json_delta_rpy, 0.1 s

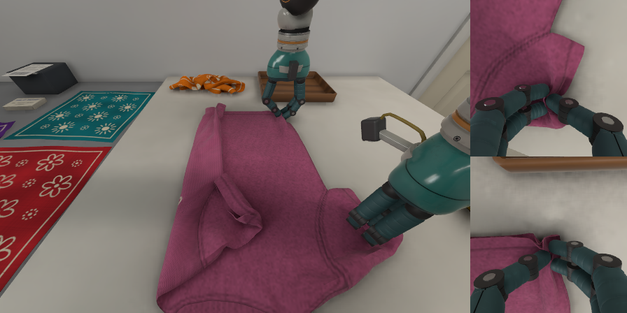R 586 -120 816, 0 -5 -100, 1 -100 5, 0, tips 0 -6 142, 12 8 144, -12 9 145. L 289 -191 816, 0 3 -100, 43 -90 -2, 0, tips 0 6 142, 12 -8 144, -12 -7 144. Base. Head 0 45. Camera 189 0 1048, 71 0 -71, 0 -100 0

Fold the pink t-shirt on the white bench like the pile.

{"right": {"position": {"x": 0.2, "y": 0.5, "z": 0.0}, "thumb": {"thumb_x": 0.0, "thumb_y": 1.2, "thumb_z": -0.3}}, "left": {"position": {"x": -0.5, "y": 0.2, "z": 0.0}}}
